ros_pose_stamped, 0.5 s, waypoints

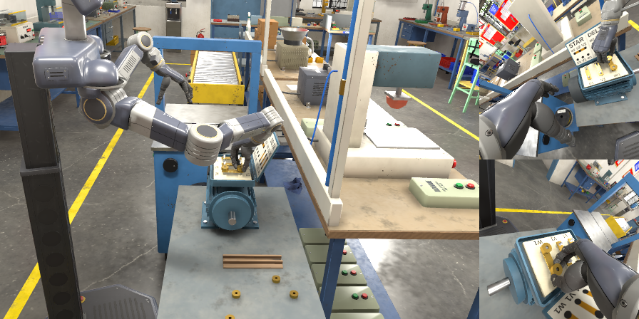R 533 -147 994, 0 -2 -100, -31 95 -1, 18, tips 15 29 124, 23 63 125, 6 63 124, -10 40 59, -21 40 54. L 351 88 1182, 0 0 -100, -100 0 0, 96, tips 15 12 123, 21 -106 124, 4 -106 125, -13 -107 122, -28 -104 102. Base. Camera 10 -1350 1631, 36 83 -42, 93 -37 5
right_pose: {position: {x: 0.5328, y: -0.1471, z: 0.9941}, orientation: {x: 0.155, y: -0.988, z: 0.007, w: 0.002}}
right_gripper: {position: 0.0185}
right_thumb: {thumb_x: 0.0145, thumb_y: 0.0292, thumb_z: 0.1239}
right_index: {index_x: 0.0234, index_y: 0.0627, index_z: 0.1248}
right_middle: {middle_x: 0.0061, middle_y: 0.0627, middle_z: 0.1242}
right_ring: {ring_x: -0.0098, ring_y: 0.0402, ring_z: 0.0593}
right_little: {little_x: -0.0212, little_y: 0.0396, little_z: 0.0537}
left_pose: {position: {x: 0.3511, y: 0.0876, z: 1.1820}, orientation: {x: 0.707, y: -0.707, z: -0.001, w: 0.000}}
left_gripper: {position: 0.0960}
left_thumb: {thumb_x: 0.0150, thumb_y: 0.0120, thumb_z: 0.1231}
left_index: {index_x: 0.0211, index_y: -0.1056, index_z: 0.1242}
left_middle: {middle_x: 0.0040, middle_y: -0.1062, middle_z: 0.1253}
left_ring: {ring_x: -0.0126, ring_y: -0.1069, ring_z: 0.1215}
left_little: {little_x: -0.0282, little_y: -0.1044, little_z: 0.1022}
base: {forward: 0.0000, left: 0.0000, turn_left: 0.000}

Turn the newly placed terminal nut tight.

right_pose: {position: {x: 0.5318, y: -0.1466, z: 0.9944}, orientation: {x: -0.325, y: -0.946, z: 0.004, w: 0.004}}
right_gripper: {position: 0.0040}
right_thumb: {thumb_x: 0.0174, thumb_y: 0.0435, thumb_z: 0.1200}
right_index: {index_x: 0.0227, index_y: 0.0567, index_z: 0.1238}
right_middle: {middle_x: 0.0054, middle_y: 0.0576, middle_z: 0.1225}
right_ring: {ring_x: -0.0098, ring_y: 0.0420, ring_z: 0.0558}
right_little: {little_x: -0.0215, little_y: 0.0416, little_z: 0.0509}
left_pose: {position: {x: 0.3510, y: 0.0878, z: 1.1819}, orientation: {x: 0.707, y: -0.707, z: -0.001, w: 0.000}}
base: {forward: 0.0000, left: -0.0001, turn_left: 0.000}
